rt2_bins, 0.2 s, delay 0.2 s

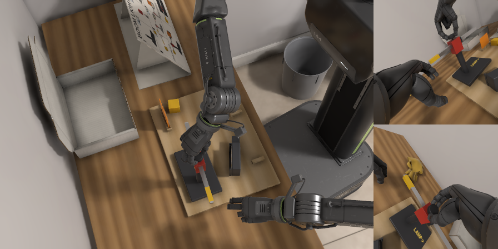R 586 53 212, -2 0 -100, 99 16 -2, 20, tips 12 24 104, 20 56 105, 5 57 104, -8 35 48, -18 35 43. L 542 214 148, 15 -36 -92, -84 45 -31, 52, tips 13 -7 104, 20 -71 105, 5 -72 105, -9 -34 55, -18 -33 50. Base. Camera 769 477 1289, -17 -43 -89, -87 49 -7

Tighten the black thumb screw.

0 128 128 128 127 127 76 238 126 116 133 129 133 129 129 135 130 128 128 128 128 128 128 128 128 128 128 128 128 92 128 128 128 128 128 128 128 128 128 128 128 128 128 128 128 128 128 128
